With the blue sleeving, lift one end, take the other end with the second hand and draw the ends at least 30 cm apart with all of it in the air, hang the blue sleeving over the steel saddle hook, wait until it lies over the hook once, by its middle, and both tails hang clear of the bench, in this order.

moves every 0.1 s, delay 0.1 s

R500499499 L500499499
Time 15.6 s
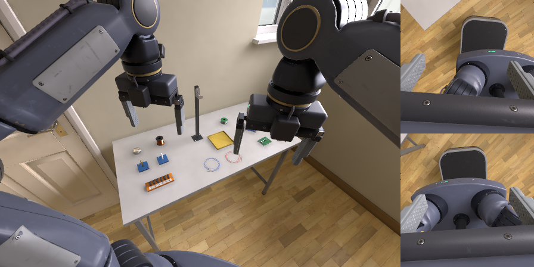C541 R535565308500600500597500477110e574534246 L473563328500600500597500477110e429537272

B502498503
B508493511
R501500499 L501500499 B517486523
B525479534
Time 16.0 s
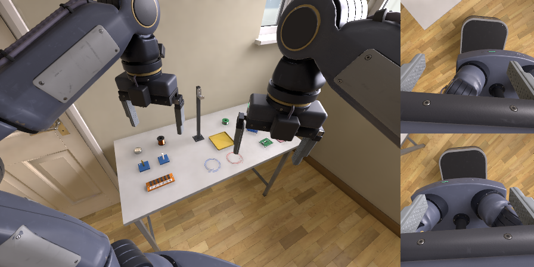C541 R535565308500600500597500477110e573534245 L474562328500600500597500477110e430537273

B533473545
B539469552
B545465561
B549462566
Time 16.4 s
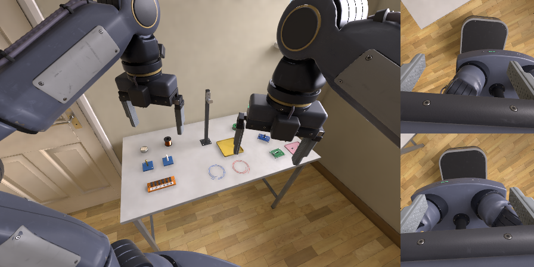C541 R535565308500600500597500477110e571534243 L473562328500600500597500477110e428537272

B553459571
B554458573
B554459572
R500500500 B551461568
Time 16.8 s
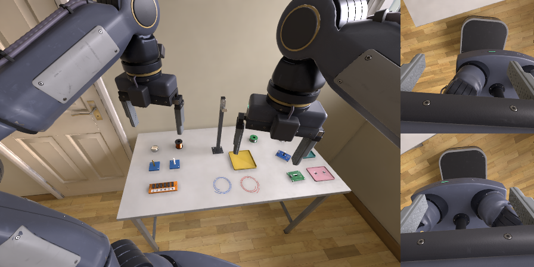C541 R535565308500600500597500477110e570534242 L473563328500600500597500477110e427537272

B547463564
B543466559
B536471549
B530475541
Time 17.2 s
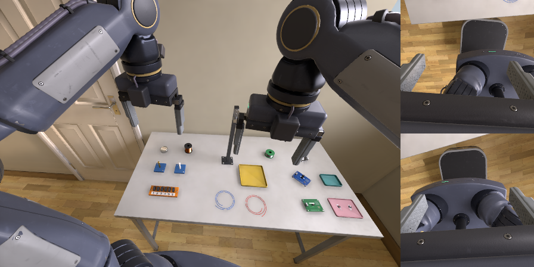C541 R535565308500600500597500477110e571534243 L473563328500600500597500477110e427537272

B522481531
B514488519
B506495508
hold
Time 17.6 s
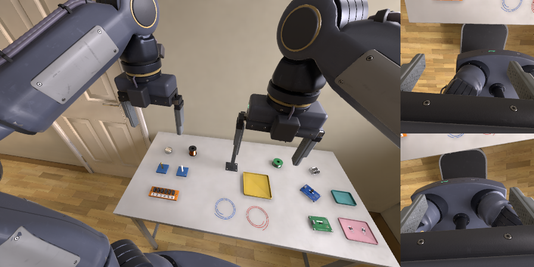C541 R534565307500600500597500477110e573534245 L473563327500600500597500477110e428537271

hold
hold
hold
hold
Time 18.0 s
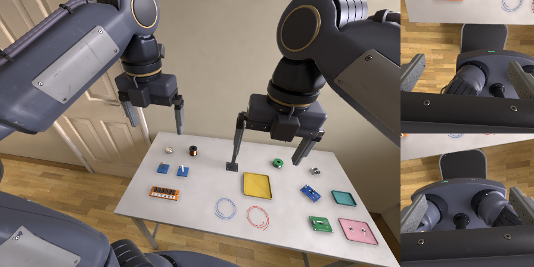C541 R535565308500600500597500477110e574534246 L473563328500600500597500477110e429537272

hold
hold
R499506500500496500460 L500504500500501497460
R498515503500492500460 L501509503500501493460
R495529507500485500460 L501517506500502488460
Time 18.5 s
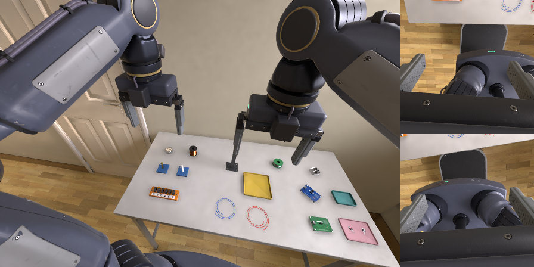C541 R535566308500600500598500479110e573534246 L473563328502600500597498476110e429537272

R493540511500478500500 L502523509501503483500
R492548512500474500500 L502527511501504479460
R492551513501472500460 L502529512501504478460
R492551513501473500460 L502529512501504478460
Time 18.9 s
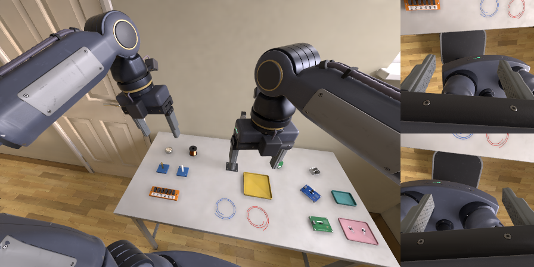C541 R532583313500600499600500509084e573534248 L474573332525597499593476472076e426538265

R493552513500474501460 L502529512501505477460
R493552512500475501464 L502529512500505477473
R493551511501476500500 L502529511500504478500
R493552511501477500500 L502531511501504478500
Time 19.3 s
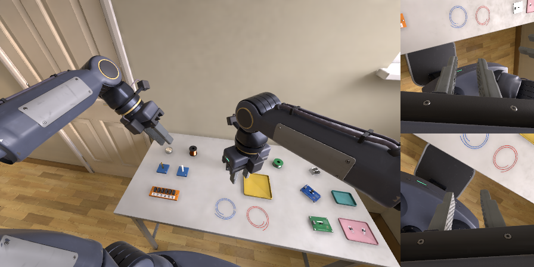C541 R528606319500600499588500547027e571534255 L475586338556583497577447466020e426538263

R494554511501477500500 L502534510501504477500
R494552511500478501500 L503537508501504478500
R494552510500478501500 L503541507501504478500
R495552509501478500500 L503542507501504478500
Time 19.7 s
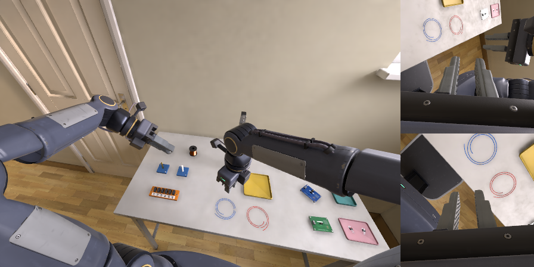C541 R525629324500600499567500574020e567537267 L476601342580560493553425461020e430537273

R495554508501477500500 L503543507501504478500
R495554507501478500500 L503542506501504478500
R496554506500479501500 L502542506501504478500
R497550505500480501500 L502539506501504479500
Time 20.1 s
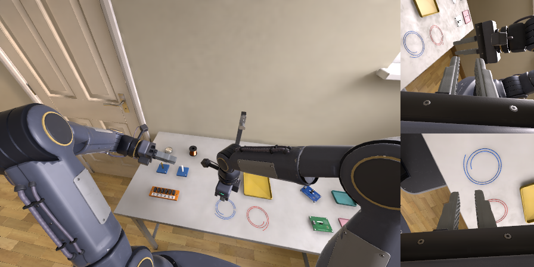C541 R523653328500600500539500592020e561543282 L477620346595530489523412458020e432544300

R498546505501481500500 L502536505501504480500
R498533503501486500500 L501526503500503486500
R499521501501491500500 L501517501500502491500
R500508500 L501506499
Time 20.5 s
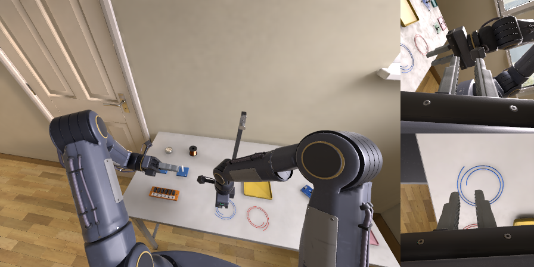C541 R522672330500600499513501599020e558553295 L477635348599503484496410457020e429563323

hold
L501499499
hold
hold
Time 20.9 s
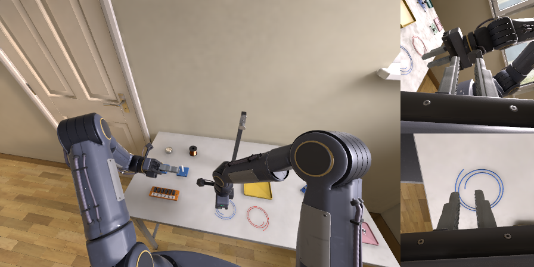C541 R521674331500600500510500600020e557554297 L477637349598500483492410457020e428566325

hold
R501499498 L501499498
hold
L501499498
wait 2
R496509497
R491519496
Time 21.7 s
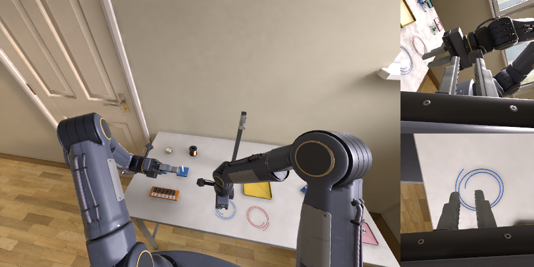C541 R521674330500600500510500600020e557554297 L478637348598500483493410457020e428566325

R486527496
R485531495e474519516
R488530495500500500500e476519515
R493525497e484517512
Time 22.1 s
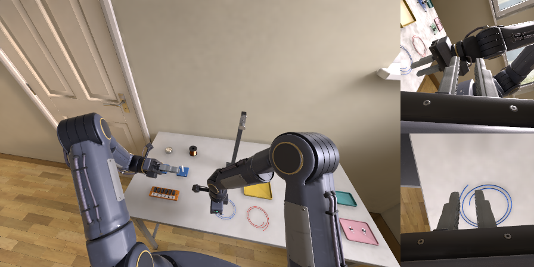C541 R516685329500600500510500600020e548560303 L478637348599500483493410457020e428566325

R498519498e490514509
R500514499e493510507
R501509499e496507505
R501505499e498505503
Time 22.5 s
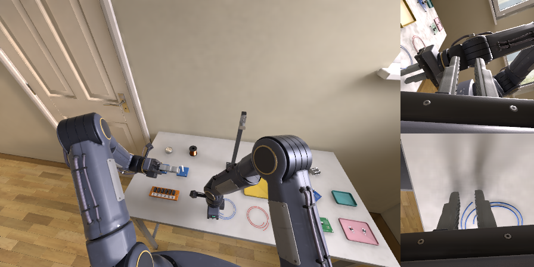C541 R514694328500600500510500600020e543566307 L478637348598500483493410457020e428566325

R504502499e501502501
R507500498e503500501
R509500497e505500501
R508500497e505500501 L501499499
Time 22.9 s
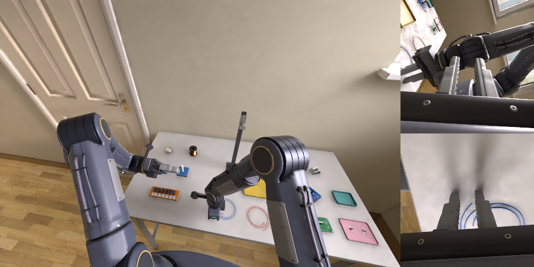C541 R515696328500600500510500600020e543567307 L478637348598500483493410457020e428566325

R505500498e503501500
Re500501500
hold
hold
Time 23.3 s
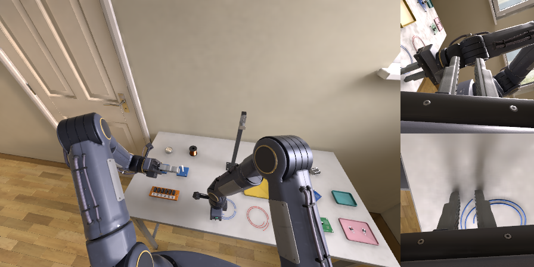C541 R517696328500600500510500600019e544566307 L478637348598500483493410457020e428566325

R501500499500501500481
hold
hold
hold
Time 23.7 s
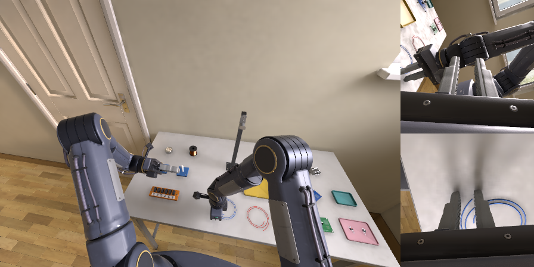C541 R517696328500600500511500599010e544566307 L478637348598500483493410457020e428566325

hold
hold
hold
R500498499
R500495499
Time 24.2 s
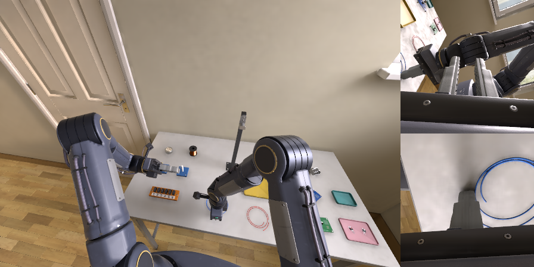C541 R517696328500600500511500599000e544566307 L478637348598500483493410457020e428566325

R501489500500502500500
R502482501500505500500
R503475501500508500500
R504469502500511500500
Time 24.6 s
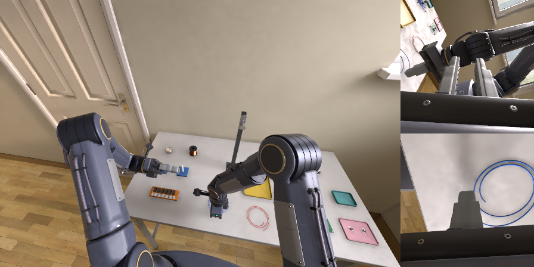C541 R518690328500600500516500599000e546563305 L478637348598500483493410457020e428566325

R504465504500515500500 L502499498
R505462505500519500500 L503500498
R506462506500522500500 L506501498
R507463507500524500500 L510501497
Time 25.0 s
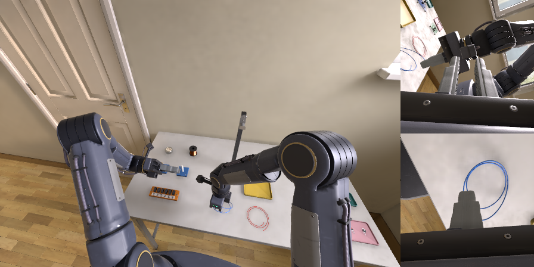C541 R519675330500600500539500592000e551554297 L478637348598500483493410457020e428566325

R508464508500526500500 L514502496
R508467507500526500500 L517503496
R508469508500527500500 L521504495e510502506
R508471508500528500500 L523504494
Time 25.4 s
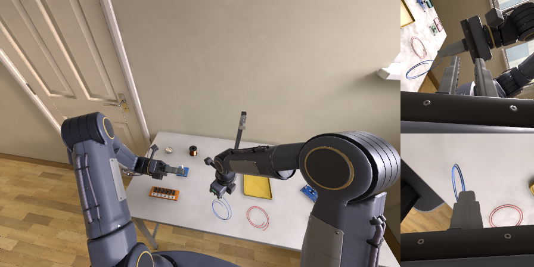C541 R522659334500600500572500570000e554547288 L485638347598500483492410457020e430566326

R508471508500528500500 L525505495
R508471508500528500500 L525505494
R508472508500527500500 L525505494
R508473507500527500500 L526505494
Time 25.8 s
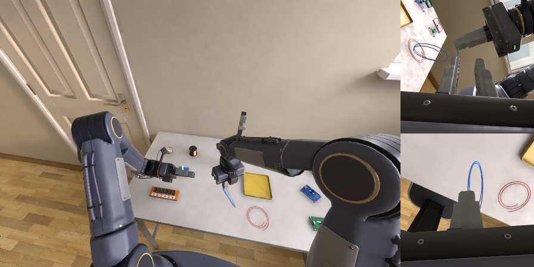C541 R526647338500600500594500534000e555543282 L495641345598500483492410457020e434567329

R507475507500526500500 L525505495
R507477507500524500500 L523504495
R506481505500520500500 L519503495
R504485504500516500500 L515503496
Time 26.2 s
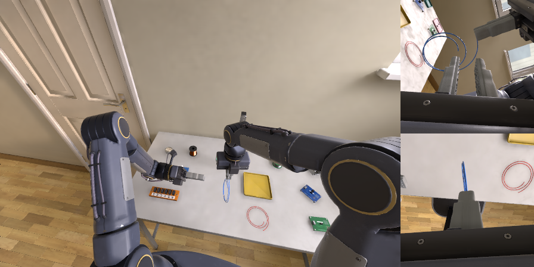C541 R528637342500600500600500497000e554541278 L505643343598500483492410457020e438568331

R503490502500510500500 L510502497e508503503
R503494501500506500500 L507501498
R502497500
R500498499
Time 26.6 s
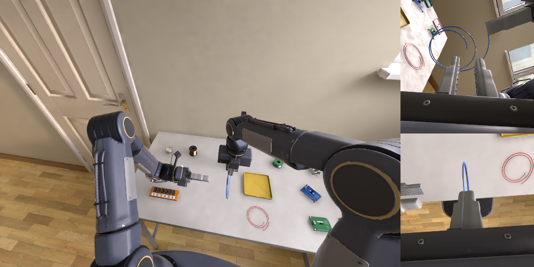C541 R530633343499600500599500483000e554540277 L509644343598500483493410457020e441569332

hold
hold
hold
hold
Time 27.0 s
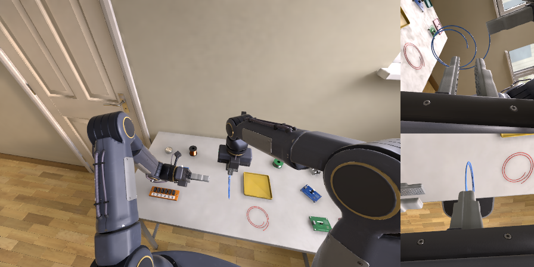C541 R529633343500600500599500483000e554540276 L509644343598500483493410457020e441569332

L509502494503500499500
L519506489505500499500
L529508484507500498500
L534509482509500498500
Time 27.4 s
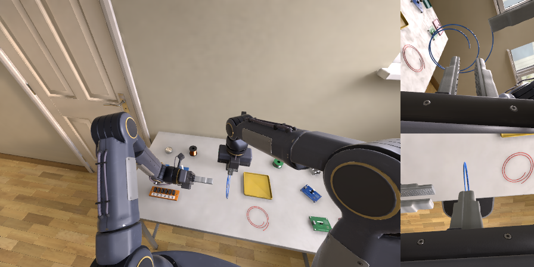C541 R529633343500600500599500483000e554540276 L515646340599500483492412453020e442570333

L534507484507500499500
L531504489504500500500e519506506
L523500496
L517496501
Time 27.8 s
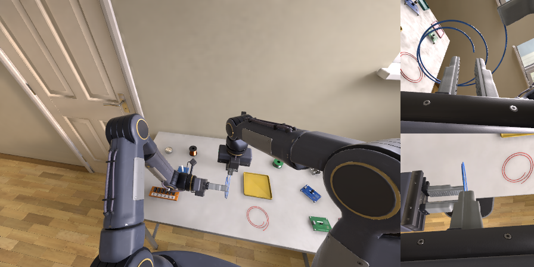C541 R529633343500600500599500483000e554540276 L528649335598499482490417446020e449574336

L509494505
L504493507
L502494508
L501495506
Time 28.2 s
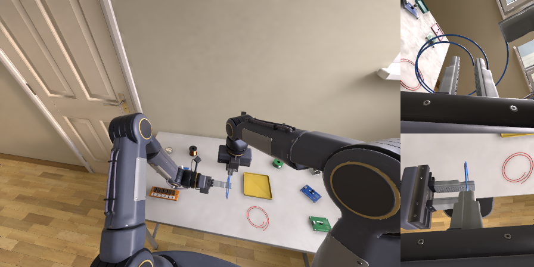C541 R529633343500600500599500483000e554540277 L532646338598500483490417445020e451573336

hold
L500498500
hold
hold
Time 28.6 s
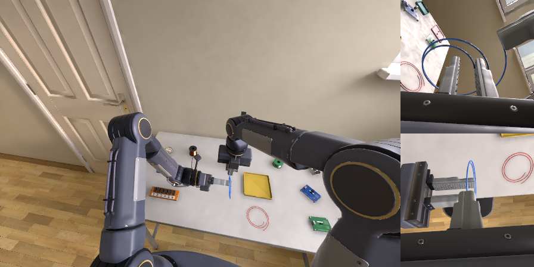C541 R529633343500600500599500483000e554540277 L532645339598500483490417446020e451572335

hold
hold
hold
hold
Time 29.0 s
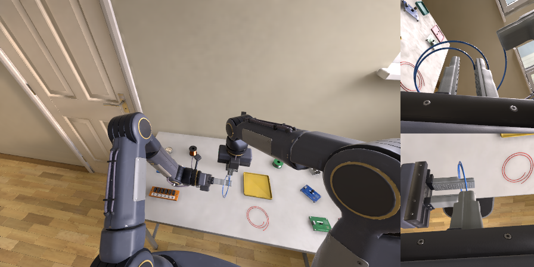C541 R529633343500600500599500483000e554540277 L532645339598500483490417446020e451572335

hold
hold
hold
hold
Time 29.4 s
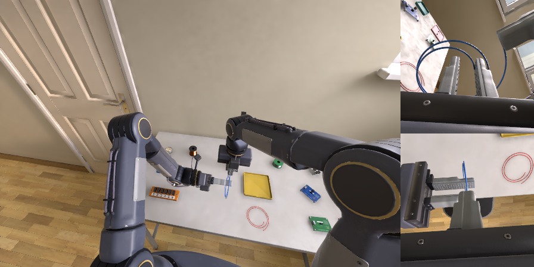C541 R529633343500600500599500483000e554540277 L532645339598500483490417446020e451572335

hold
hold
hold
hold
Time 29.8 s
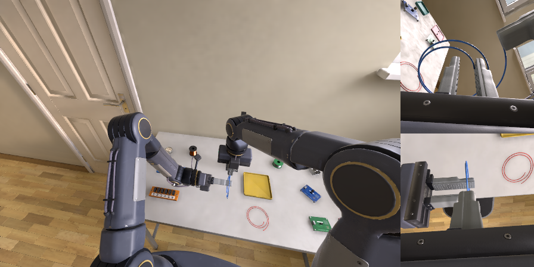C541 R529633343500600500599500483000e554540277 L532645339598500483490417446020e451572335

hold
hold
hold
hold
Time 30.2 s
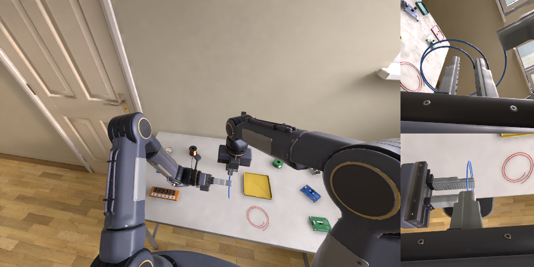C541 R529633343500600500599500483000e554540277 L532645339598500483490417446020e451572335

hold
hold
hold
hold
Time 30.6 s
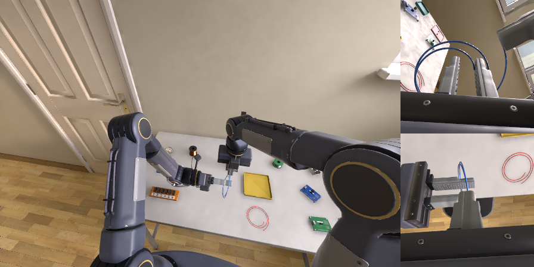C541 R529633343500600500599500483000e554540277 L532645339598500483490417446020e451572335

hold
hold
hold
hold
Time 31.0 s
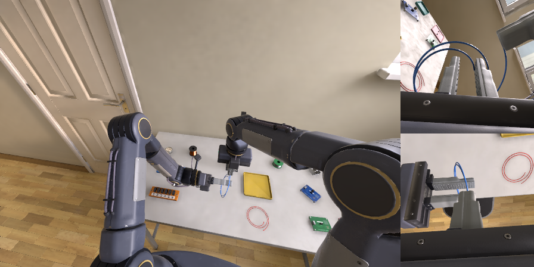C541 R529633343500600500599500483000e554540277 L532645339598500483490417446020e451572335

hold
hold
hold
hold
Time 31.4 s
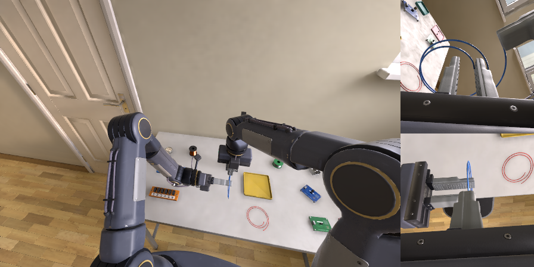C541 R529633343500600500599500483000e554540277 L532645339598500483490417446020e451572335

hold
hold
L500499499500500500480
hold
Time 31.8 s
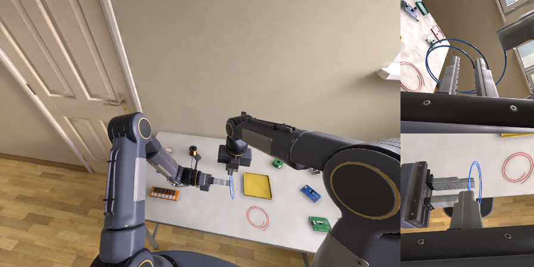C541 R529633343500600500599500483000e554540277 L532645339598500483490417446020e451572335

hold
hold
hold
hold
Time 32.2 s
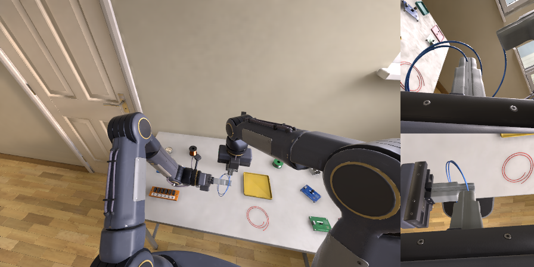C541 R529633343500600500599500483000e554540277 L532645339598500483490417446000e451572335

hold
R503498500501500500500 L499498500
R508496501502500499500 L496495503
R517492503505500499500 L490490508
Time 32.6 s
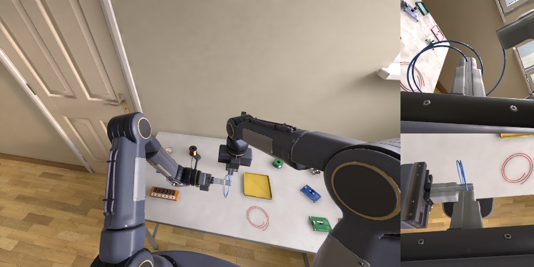C541 R530633343500600501599500483000e554540276 L532645339598500483490417446000e451572335

R525489505507500499500 L484484513
R534484507509501499500 L479479518
R540482510510501498500 L476476522
R544480511512500497500 L473473525
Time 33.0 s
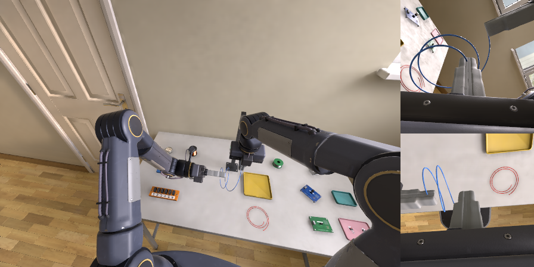C541 R542627346501599512598501483000e559538271 L524638346598500483490417446000e447567332

R545479511512500497500 L472472525
R545479510512500498500 L472472524e491489489
R545479511512500498500 L472472525
R544479511512500498500 L473472524
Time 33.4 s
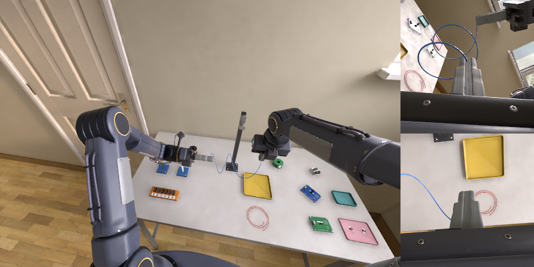C541 R561619352504596529599501483000e568536263 L512626357598500483490417446000e442561326

R544478511512500497500 L472472525
R545478510512500497500 L472472524
R545479510512500498500 L472472524
R544479510512500498500 L473472524
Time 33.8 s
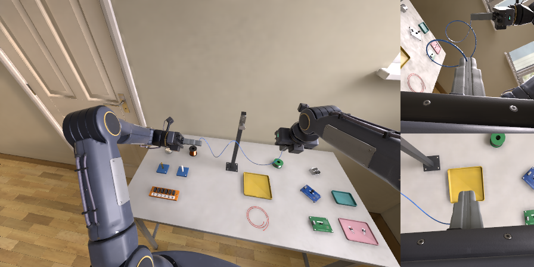C541 R580610357508589545599500483000e574535256 L500615368598500482490417446000e437559323

R544479511512500497500 L472472525
R539480509511500498500 L475475522
R534482508509500498500 L478478519
R525487505507500499500 L485484513
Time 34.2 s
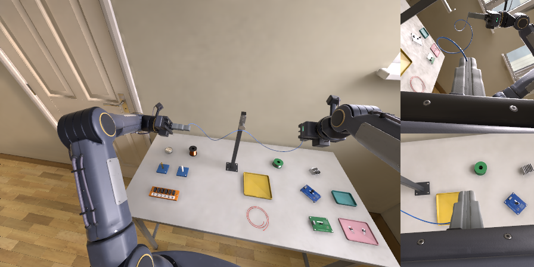C541 R598602361510580559599500483000e579536252 L488603378598500482490417446000e434560323

R516492503505500499500 L490490508
R508495501 L496495503
hold
L500499499
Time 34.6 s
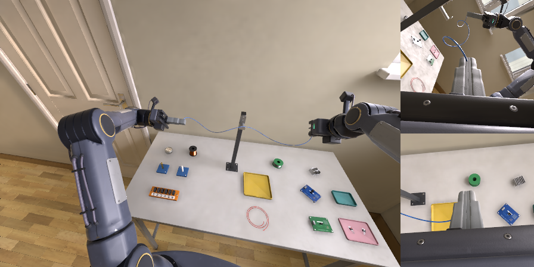C541 R604598363511577564599500483000e580536251 L484600382598500482490417446000e433562324

hold
hold
hold
hold
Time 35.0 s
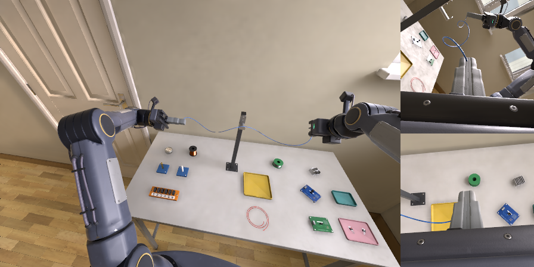C541 R604599363511577563599500483000e580536251 L484600382598500483490417446000e433562324

R499500498
hold
hold
hold
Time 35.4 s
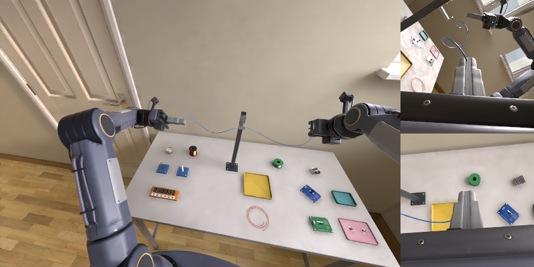C541 R604599363511577563599500483000e580536251 L484600382598500483490417446000e433562324

hold
hold
hold
hold
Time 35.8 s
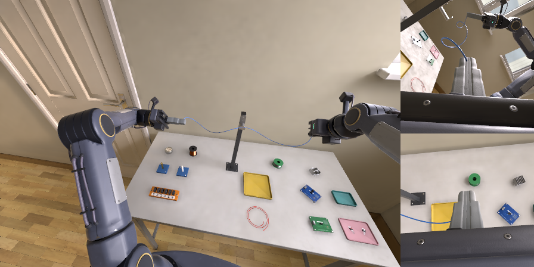C541 R604599363511577563599500483000e580536251 L484600382598500483490417446000e433562324

hold
hold
hold
hold
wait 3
